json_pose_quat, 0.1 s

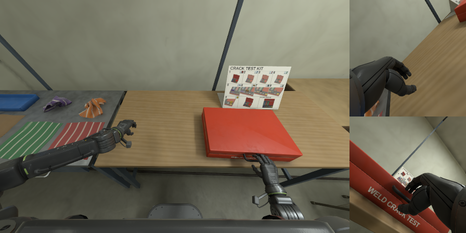R 335 -382 73, 76 -4 -64, 64 -3 76, 39, tips 13 14 104, 18 66 105, 4 66 105, -11 66 102, -24 66 92. L 495 229 108, 33 -6 -94, -93 17 -34, 24, tips 13 -21 105, 17 -58 105, 4 -58 105, -10 -58 102, -23 -60 92. Base. Head 0 49. Camera 129 0 637, 66 0 -75, 0 -100 0
{"right": {"position": [0.335, -0.382, 0.073], "rotation": [0.307, 0.658, 0.624, 0.289], "gripper": 0.039, "thumb": [0.013, 0.014, 0.104], "index": [0.018, 0.066, 0.105], "middle": [0.004, 0.066, 0.105], "ring": [-0.011, 0.066, 0.102], "little": [-0.024, 0.066, 0.092]}, "left": {"position": [0.495, 0.229, 0.108], "rotation": [0.110, -0.631, 0.756, -0.131], "gripper": 0.024, "thumb": [0.013, -0.021, 0.105], "index": [0.017, -0.058, 0.105], "middle": [0.004, -0.058, 0.105], "ring": [-0.010, -0.058, 0.102], "little": [-0.023, -0.060, 0.092]}, "base": [0.000, 0.000, 0.000], "head": [0.002, 0.851]}

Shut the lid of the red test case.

{"right": {"position": [0.327, -0.381, 0.079], "gripper": 0.040, "thumb": [0.013, 0.012, 0.104], "little": [-0.023, 0.068, 0.091]}, "left": {"position": [0.494, 0.229, 0.108], "middle": [0.003, -0.058, 0.105], "little": [-0.023, -0.059, 0.091]}, "head": [0.004, 0.850]}
